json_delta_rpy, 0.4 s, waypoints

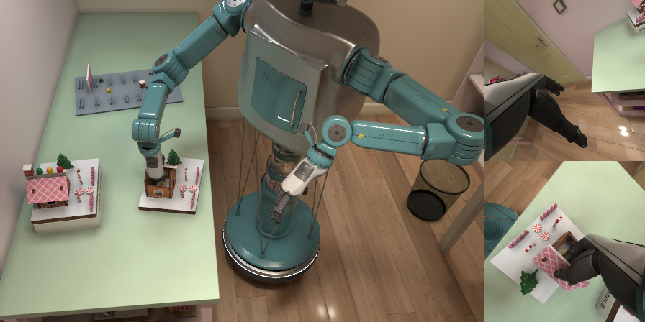R 454 -188 97, -51 -46 -73, 53 50 -68, 2, tips 16 37 125, 21 54 125, 5 54 126. L 412 294 313, 0 0 -100, -100 0 0, 96, tips 15 12 123, 21 -106 124, 4 -106 125. Base. Camera 995 622 1162, -52 -44 -73, -69 72 6

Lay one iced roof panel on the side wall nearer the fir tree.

{"right": {"position": {"x": 0.7, "y": -0.4, "z": 0.0}, "grip": 0.09, "thumb": {"thumb_x": 0.0, "thumb_y": -2.7, "thumb_z": 0.1}, "index": {"index_x": 0.2, "index_y": 4.0, "index_z": 0.1}, "middle": {"middle_x": 0.0, "middle_y": 3.9, "middle_z": 0.0}}, "left": {"position": {"x": 0.2, "y": 0.0, "z": 0.0}}, "base": {"forward": 0.0, "left": -0.1, "turn_left": 0.0}}
